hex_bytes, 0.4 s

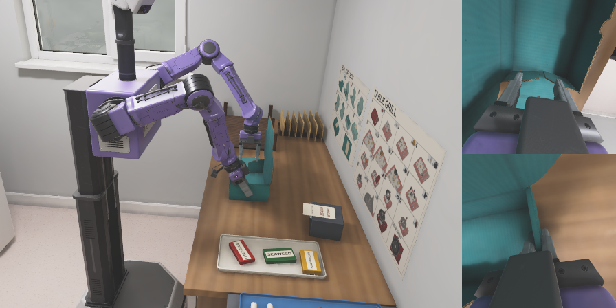R 118 794 1308, 54 84 -3, -3 -2 -100, 15. L 126 753 1539, 0 99 -14, -100 1 2, 65. Base. Camera 835, 3 43 90, 100 -6 0

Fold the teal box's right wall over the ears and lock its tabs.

8008008007FF804801EB08008008008008008004BB800800800
